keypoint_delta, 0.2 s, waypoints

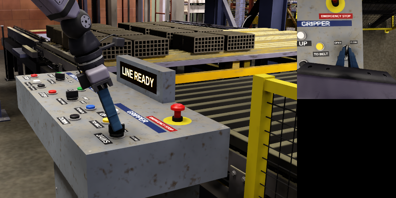R -84 325 951, 31 94 10, 30 0 -96, 12. Camera 1309, 0 26 97, 100 0 0

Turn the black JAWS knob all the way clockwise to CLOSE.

R497500507510500476497500497
